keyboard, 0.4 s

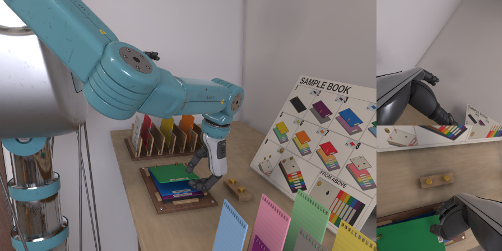R 10 337 806, -63 62 47, 45 78 -43, 15, tips 16 32 124, 21 62 126, 4 61 126. L -154 98 1241, 75 6 -66, -63 34 -69, 96, tips 15 12 123, 21 -106 124, 4 -106 125. Base. Camera 384, 0 25 97, 100 1 0

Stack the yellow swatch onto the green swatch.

R> d5 r4 s21 l1 x1 thumb -1 1 0 index 0 -1 0
